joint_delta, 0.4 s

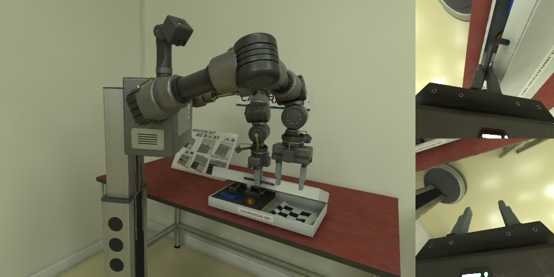R joints 113 30 -115 106 -72 15 99, 519 -232 263, 1 0 -100, 91 -42 1, 60. L joints 105 -4 -117 106 -64 6 -8, 439 25 172, 4 8 -100, 42 90 9, 10. Torso joints 801. Base. Camera 370 -1086 553, -13 97 -19, 99 13 3

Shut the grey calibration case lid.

R498500499498501499498500 L396437446411521436480498 T502 B500500500
